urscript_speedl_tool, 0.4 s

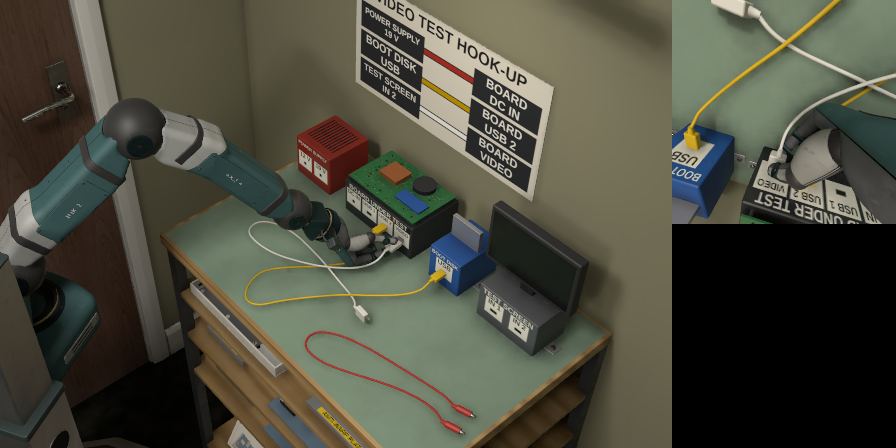R 102 1343 1322, 97 11 23, -13 99 8, 0, tips 14 35 124, 16 56 125, 7 45 63. Base. Camera 1382, 0 70 72, 100 0 0

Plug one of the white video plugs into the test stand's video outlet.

speedl(in_tool([-0.004, -0.002, 0.008, 0.00, 0.00, 0.00]), a=5)
rq_move(254)
set_thumb([0.000, 0.000, 0.000])
set_index([0.000, 0.000, 0.000])
set_middle([0.000, 0.000, 0.000])
set_base([0.000, 0.000, 0.000])
